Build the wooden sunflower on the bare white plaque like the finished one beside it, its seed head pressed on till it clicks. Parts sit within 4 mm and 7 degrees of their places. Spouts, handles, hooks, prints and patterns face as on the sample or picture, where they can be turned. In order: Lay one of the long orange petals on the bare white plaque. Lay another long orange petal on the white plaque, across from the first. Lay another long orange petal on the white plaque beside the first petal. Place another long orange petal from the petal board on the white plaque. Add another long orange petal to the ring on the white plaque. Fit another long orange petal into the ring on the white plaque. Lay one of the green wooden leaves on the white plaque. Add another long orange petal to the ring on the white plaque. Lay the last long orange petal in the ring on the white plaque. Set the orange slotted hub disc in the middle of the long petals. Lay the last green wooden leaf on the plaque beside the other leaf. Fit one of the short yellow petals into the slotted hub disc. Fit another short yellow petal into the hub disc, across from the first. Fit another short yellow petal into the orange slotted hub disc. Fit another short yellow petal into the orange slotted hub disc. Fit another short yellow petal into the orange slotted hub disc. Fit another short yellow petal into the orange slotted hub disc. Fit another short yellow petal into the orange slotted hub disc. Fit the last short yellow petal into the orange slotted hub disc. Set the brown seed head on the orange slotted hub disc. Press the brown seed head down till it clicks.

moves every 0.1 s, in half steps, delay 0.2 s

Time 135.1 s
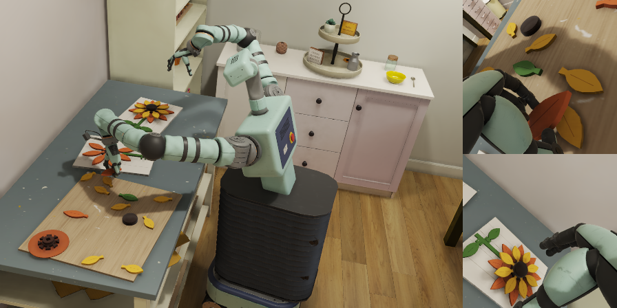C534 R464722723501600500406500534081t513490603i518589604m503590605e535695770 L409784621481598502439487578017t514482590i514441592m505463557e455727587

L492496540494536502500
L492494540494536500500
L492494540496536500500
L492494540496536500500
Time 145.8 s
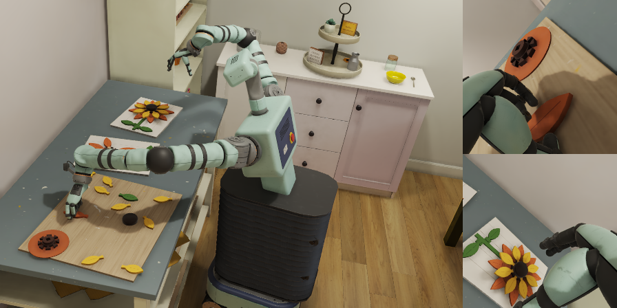C534 R464722723501600500406500534081t513490603i518589604m503590605e535695770 L389794566500600499515501599025t513487591i513434592m505463562e463730569

hold
hold
Lt500497500i500503500
Lt501495500i501505500
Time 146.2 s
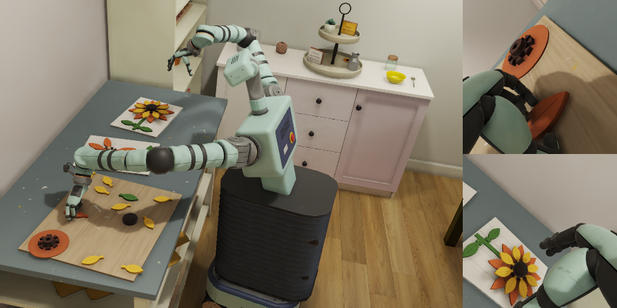C534 R464722723501600500406500534081t513490603i518589604m503590605e535695770 L389795566500600498515502599025t513486590i513435591m505463562e463730569

hold
Li500505500
Li500505500
Lt500501500i500500501
Li500501500
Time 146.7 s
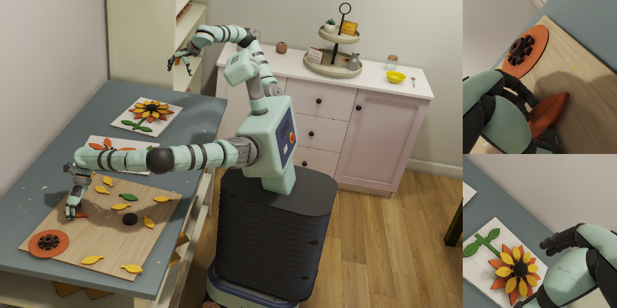C534 R464722723501600500406500534081t513490603i518589604m503590605e535695770 L389795566500600499515501599018t514483590i514440591m505463562e463730569

Lt499499499i500502499m500500497
hold
Lt500496500i501504500
Lm500500497
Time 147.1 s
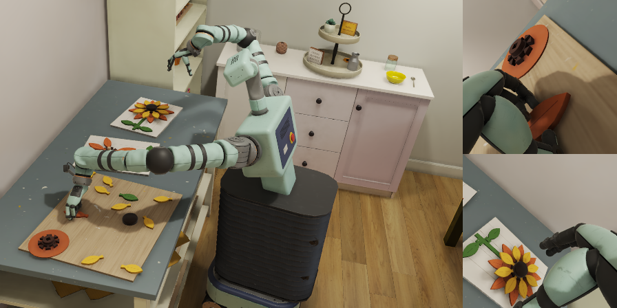C534 R464722723501600500406500534081t513490603i518589604m503590605e535695770 L389795566500600499515501599018t513483590i514441591m505463560e463730569

hold
Lt500496499i500504499m500500497
L503496501
L504482500m500500498
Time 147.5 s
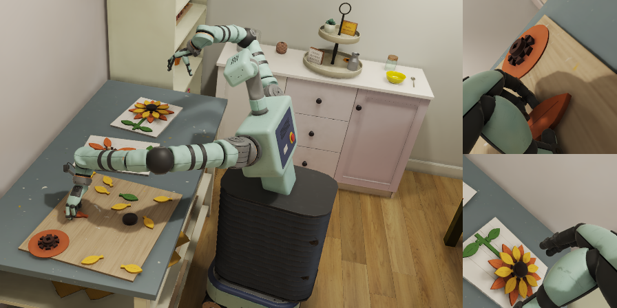C534 R464722723501600500406500534081t513490603i518589604m503590605e535695770 L389795566500600499515501599017t514482590i514441591m505463557e463730569

L505466502
L505466513501506502500
L508476525500512500500
L508486542500520500500
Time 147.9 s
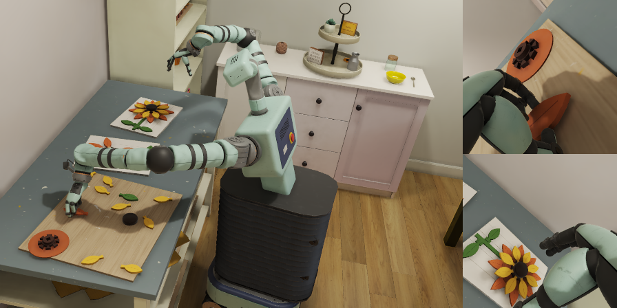C534 R464722723501600500406500534081t513490603i518589604m503590605e535695770 L390790567499600499517501599017t514481590i514441591m505463555e464728568

L510494556500526500500
L512494568500532500500
L515494576500536500500
L517496579500538500500
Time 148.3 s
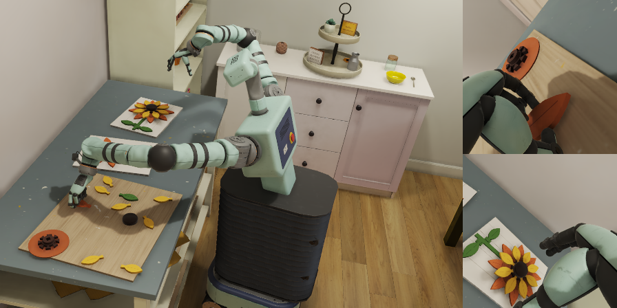C534 R464722723501600500406500534081t513490603i518589604m503590605e535695770 L392789581499600499539502592016t514481590i514441591m505463555e465726567

L515494580502538499500
L514494578502536499500
L514494578502536499500
L516494578500538500500
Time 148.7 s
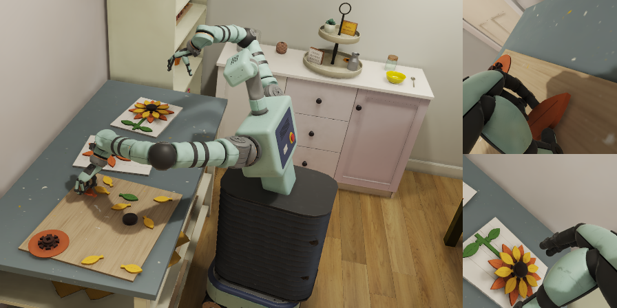C534 R464722723501600500406500534081t513490603i518589604m503590605e535695770 L394789598499600499563501577016t514481590i514441591m505463555e465725568

L516494578500538500500
L515494580502538499500
L514492578502536499500
L514492578500536500500
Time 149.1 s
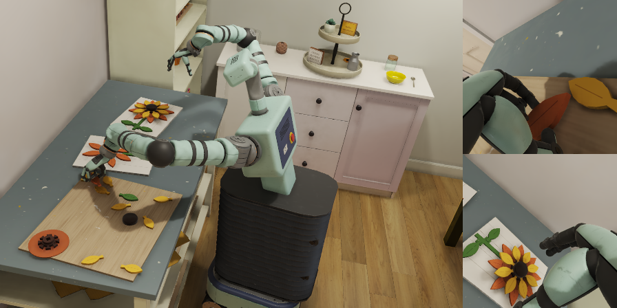C534 R464722723501600500406500534081t513490603i518589604m503590605e535695770 L397788616499600499583501556016t514481590i514441591m505463555e463724571

L514492578500538500500
L516490578502538499500
L516490578502538499500
L514490578501538502500
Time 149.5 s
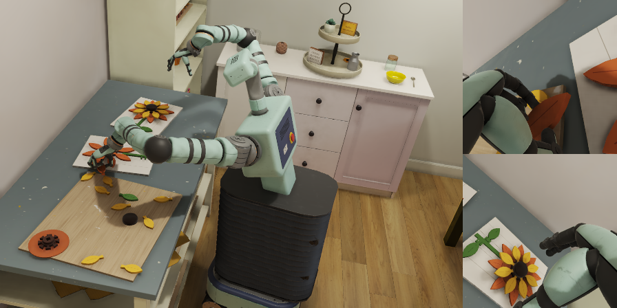C534 R464722723501600500406500534081t513490603i518589604m503590605e535695770 L400787631499600499594501533016t514481590i514441591m505463555e460724576

L514490576501536502500
L514488576502536499500
L514488578502538499500
L514492578500538500500
